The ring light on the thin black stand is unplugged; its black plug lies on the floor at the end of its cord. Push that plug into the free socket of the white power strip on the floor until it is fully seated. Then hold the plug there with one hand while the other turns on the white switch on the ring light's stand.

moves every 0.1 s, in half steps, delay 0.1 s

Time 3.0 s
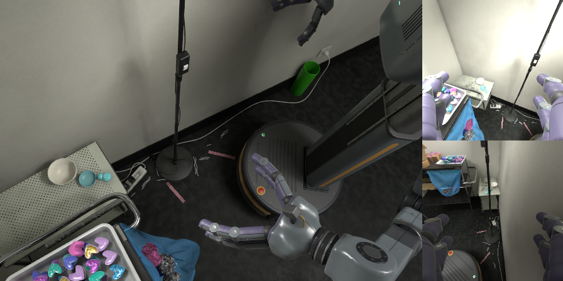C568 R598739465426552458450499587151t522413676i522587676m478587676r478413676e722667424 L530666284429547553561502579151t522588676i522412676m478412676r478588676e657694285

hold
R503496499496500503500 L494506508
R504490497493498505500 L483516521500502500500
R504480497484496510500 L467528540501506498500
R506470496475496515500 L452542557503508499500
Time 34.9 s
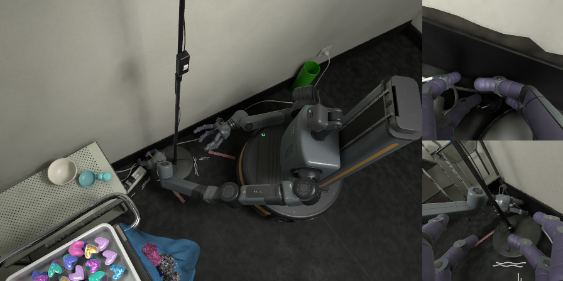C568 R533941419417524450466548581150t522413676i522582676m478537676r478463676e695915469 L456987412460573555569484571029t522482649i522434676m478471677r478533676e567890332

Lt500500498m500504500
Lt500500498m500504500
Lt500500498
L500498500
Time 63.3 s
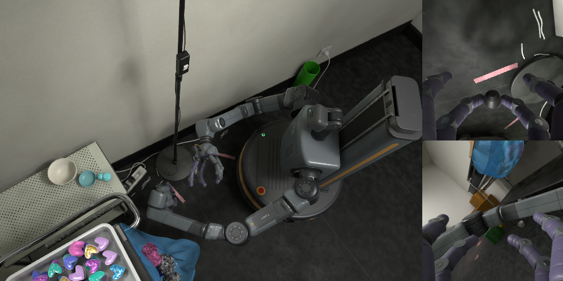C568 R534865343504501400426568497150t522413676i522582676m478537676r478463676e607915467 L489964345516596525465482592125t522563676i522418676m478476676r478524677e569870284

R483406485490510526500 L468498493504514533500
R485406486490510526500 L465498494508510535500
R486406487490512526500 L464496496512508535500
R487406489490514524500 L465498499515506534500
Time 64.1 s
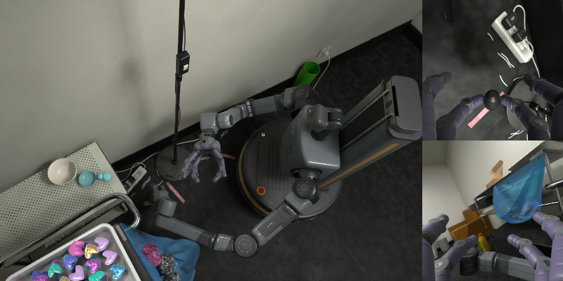C568 R527823337491486401406534504150t522413676i522582676m478537676r478463676e592906457 L471963344472588538492458590125t522563676i522418676m478476676r478524677e580872272

R501404498491522522500 L459498507521490530500
R504406502491522522500 L457502510522488528500
R508406506490522520500 L455502514523484527500
R510406512491524518500 L455502516524482525500
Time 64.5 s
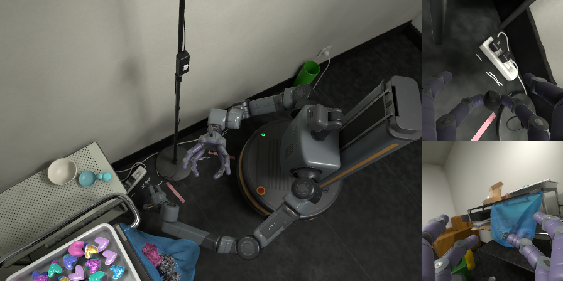C568 R527802336479477405403518517150t522413676i522582676m478537676r478463676e585900452 L461962346452573548498444582125t522563676i522418676m478476676r478524677e584880272

R512408517491526518500 L453502519522480524500
R511412523491528518500 L450504525520478523500
R511414528492530516500 L447502532518474522500
R512416535493530514500 L443502539512470521500
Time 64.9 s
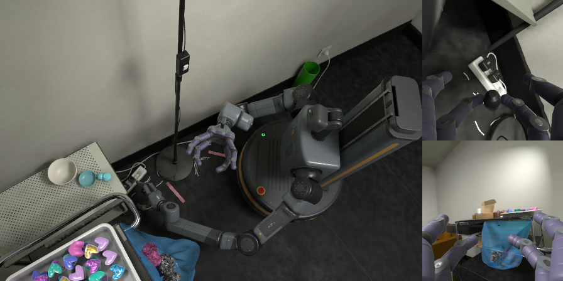C568 R529778341463467413407505537150t522413676i522582676m478537676r478463676e580894442 L448962351431553550498430571125t522563676i522418676m478476676r478524677e588896283

R509422540493528514500 L441500547506470519500
R507436541495524511500 L458502544498478513500
R503452535495518506500 L474500534494486508500
R504458533495516506500 L481496526493490505500e453452506
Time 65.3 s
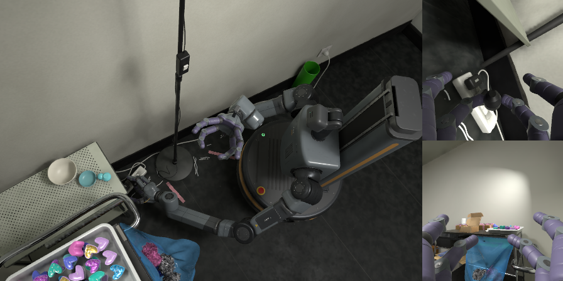C568 R530763350451460423416499554150t522413676i522582676m478537676r478463676e578889436 L437962359418543537494428569125t522563676i522418676m478476676r478524677e582897293

R500460536497518507500 L485500526489492504500e448444506
R500454547497520505500 L486498520485494504500
R498450555496520505500 L490500522481494502500
R495448564495522506500 L494498526475496501500
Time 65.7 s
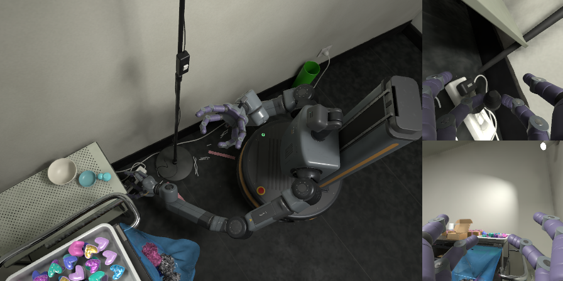C568 R530754358444456430423497564150t522413676i522582676m478537676r478463676e576886434 L434961364415542530493432573125t522563676i522418676m478476676r478524677e574889295

R494448573496522505500 L498498528469498500500
R491448578496522505500e482464514 L501500530464500500500
R487450581496522503500e481466520 L506500529462500501500
R485454582495522502500e483466521 L509500527463502502500
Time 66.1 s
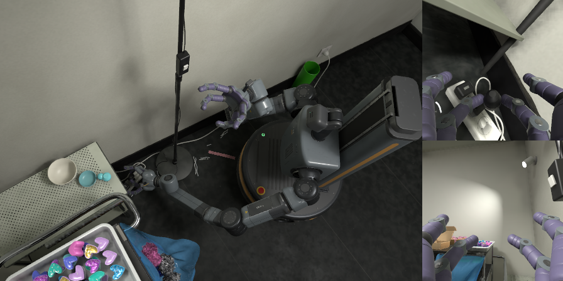C568 R528742374435452441435496576150t522413676i522582676m478537676r478463676e572879436 L433961369413546519492450586125t522563676i522418676m478476676r478524677e565879300

R485454582495520502500 L510498525463502502500
R482456582497520501500 L511498523463502502500
R481458584498520499500 L512496526464504500500
R483464576496518498500 L512498521468504502500
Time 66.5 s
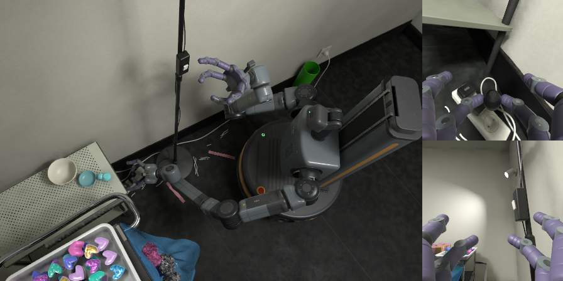C568 R524732392427450453447498585150t522413676i522582676m478537676r478463676e568871440 L435961374413548507495476597125t522563676i522418676m478476676r478524677e561874307

R486468566496514498500 L511498519472504502500
R490476548498510499500e494478522 L508500515479502501500
R496484531500508500500 L505498509487500500500
R497494514 L502500505
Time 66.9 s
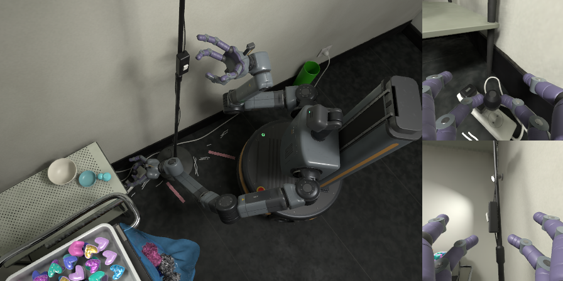C568 R521725407422450462457500590150t522413676i522582676m478537676r478463676e566865445 L437960378412548499498498600125t522563676i522418676m478476676r478524677e559871313

hold
L500498500500500500500
hold
hold
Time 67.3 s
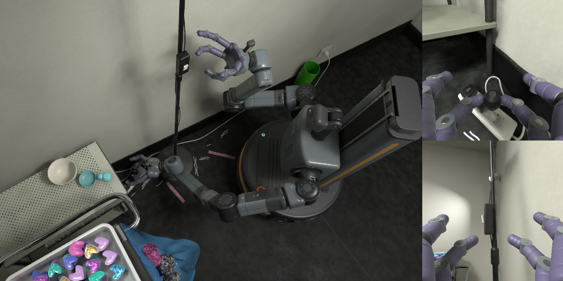C568 R520724409421450464458500591150t522413676i522582676m478537676r478463676e566864446 L438960378412548498498500600125t522563676i522418676m478476676r478524677e558871314

L502504501
L503512504500502500500
L505522507501504498500
L506530510502504496500
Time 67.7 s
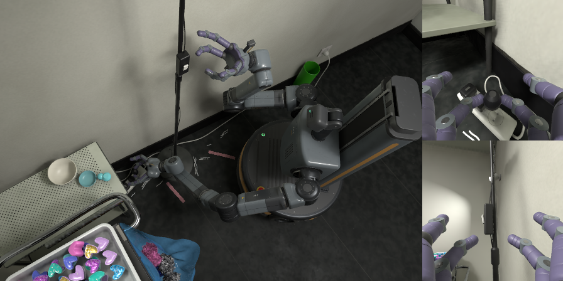C568 R520724409421450464458500591150t522413676i522582676m478537676r478463676e566864446 L438962379412548499499500600125t522563676i522418676m478476676r478524677e559872314

L507534512502504496500
L506534510501504498500
L505532504
L504530502
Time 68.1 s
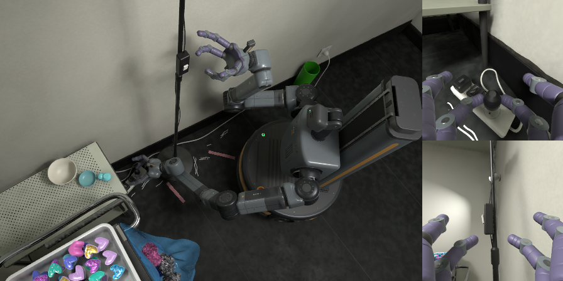C568 R520724409421450464458500591150t522413676i522582676m478537676r478463676e566864446 L439970381413550502501499600125t522563676i522418676m478476676r478524677e560876317

L501524503
L500516500
L500506500
R500498500
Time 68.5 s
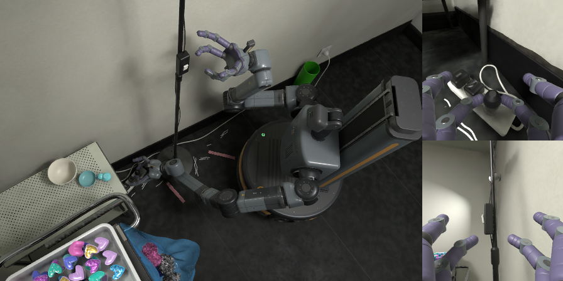C568 R520724409421450464458500591150t522413676i522582676m478537676r478463676e566864446 L440974381413550502502499600125t522563676i522418676m478476676r478524677e561880320

L500500500
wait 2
L500500500
L500502500499500497500
L500506500
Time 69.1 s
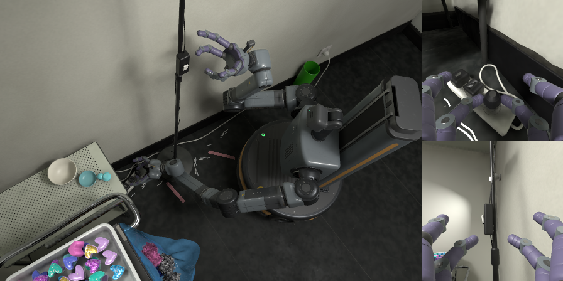C568 R520724409421450464458500591150t522413676i522582676m478537676r478463676e566864446 L440975381414550502502499600125t522563676i522418676m478476676r478524677e561880320

L498508499
L500510500
L502508501
L501508498
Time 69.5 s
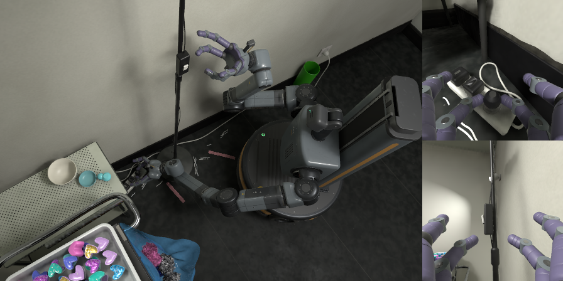C568 R520724409421450464458500591150t522413676i522582676m478537676r478463676e566864446 L439976381414551501502500600125t522563676i522418676m478476676r478524677e562881322

L500510500m500505499r500496499
L500512500m500507499r500493498
L503514499m500509498r500491497
L502500501m500512497r500488497
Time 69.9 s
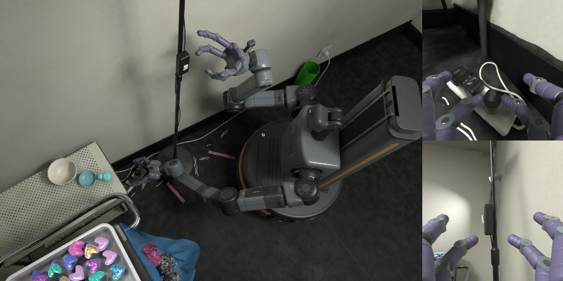C568 R521724409421450464458500591150t522413676i522582676m478537676r478463676e566864446 L439977381414551502502500600125t522563676i522418676m478476677r478524676e562882323

Lm500513496r500487496
Lm500514496r500486496
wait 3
L500498500
L501504498
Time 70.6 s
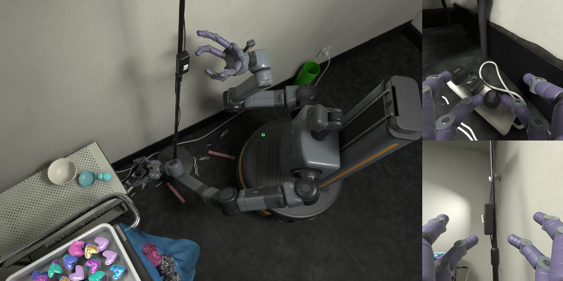C568 R520724409421450464458500591150t522413676i522582676m478537676r478463676e566864446 L439978381414551502502500600125t522563676i522418676m478476677r478524677e562882322

L501510498
L500512500
L502516501
hold
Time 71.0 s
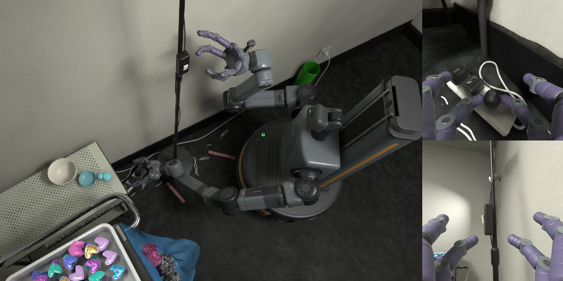C568 R521724409421450464458500591150t522413676i522582676m478537676r478463676e566864446 L439978381414551501501500600125t522563676i522418676m478476677r478524676e562883323

hold
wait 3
Lm500494500r500507500
Lm500491500r500509500
Lm500491500r500509500
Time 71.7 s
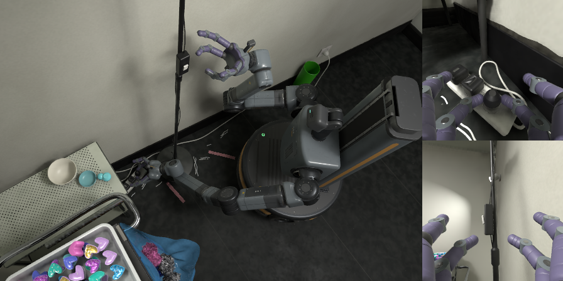C568 R521724409421450464458500591150t522413676i522582676m478537676r478463676e566864446 L439979381414551501502500600125t522563676i522418676m478474677r478526676e563883324

L503506499m500491501r500510500
Lm500492501
Lm500494502r500503501
Lm500497502r500497501
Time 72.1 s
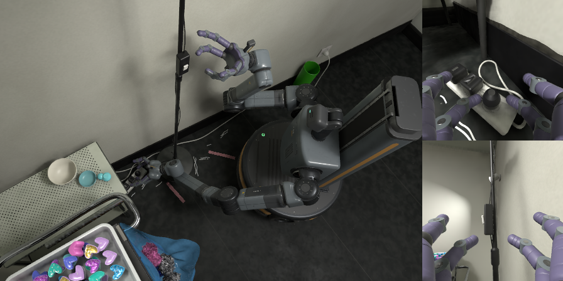C568 R521724409421450464458500591150t522413676i522582676m478537676r478463676e566864446 L439979382414551502502500600125t522563676i522418676m478470676r478536676e563883324

Lm500501502r500494500
Lm500504502r500494500
Lm500504502r500493499
Lm500504501r500493499
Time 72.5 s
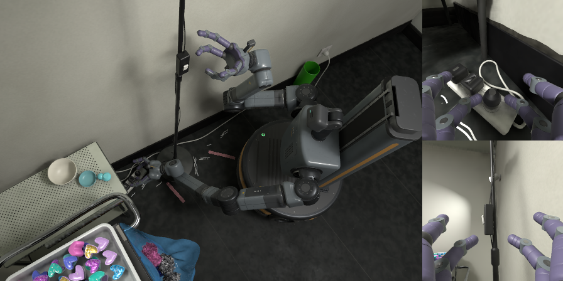C568 R521724409421450464458500591150t522413676i522582676m478537676r478463676e566864446 L439979381414551501501500600125t522563676i522418676m478473678r478531677e563883324

Lm500502500r500498500
L500506500m500500498r500501500
L502500501m500497498
L502490501m500494498
